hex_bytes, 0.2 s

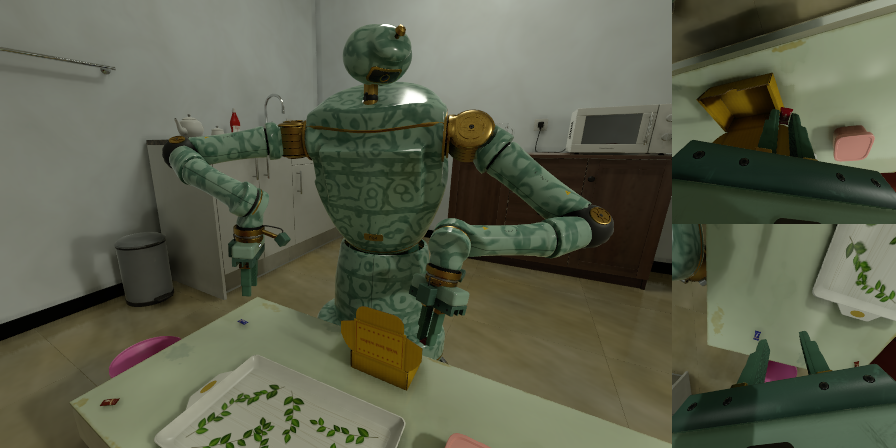R -213 333 675, -8 100 2, -1 2 -100, 42. L 188 395 556, -21 97 -13, 51 -1 -86, 15. Base. Camera 495, 0 26 97, 100 1 0

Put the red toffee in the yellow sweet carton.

7606CB98781C7E19AC9EE7506898167A481D651FFF800800800
